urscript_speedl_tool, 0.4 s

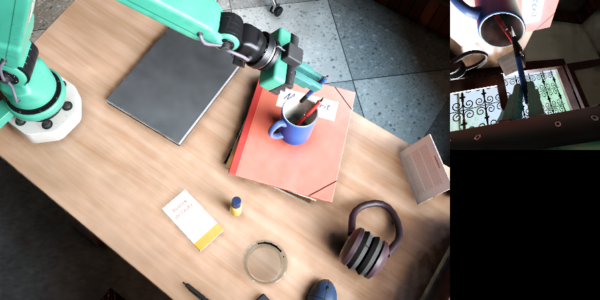R 184 780 520, 80 59 -8, 15 -7 99, 10. Camera 1724, 1 90 43, 100 -1 0

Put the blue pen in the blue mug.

speedl(in_tool([0.121, -0.006, 0.066, 0.00, 0.00, 0.00]), a=5)
rq_move(255)
